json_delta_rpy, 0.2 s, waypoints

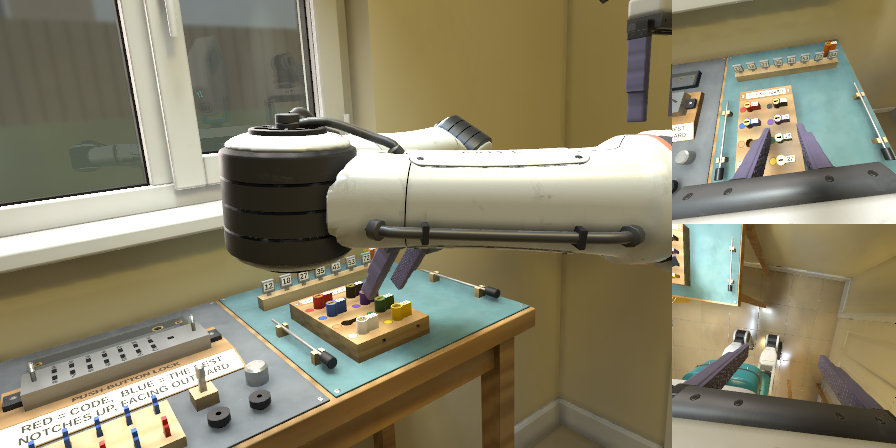R 303 -205 1145, 0 0 -100, 0 -100 0, 128. L 491 217 922, 59 1 -81, 1 -100 0, 48. Base. Camera -37 627 1174, 83 -52 -22, -55 -83 -9

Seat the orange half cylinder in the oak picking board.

{"right": {"position": {"x": 0.1, "y": -0.1, "z": -0.1}}, "left": {"position": {"x": 36.5, "y": -23.2, "z": 22.7}, "rotation": {"roll": 0.1, "pitch": 0.1, "yaw": 0.1}}, "base": {"forward": 0.2, "left": 0.0, "turn_left": 0.0}}
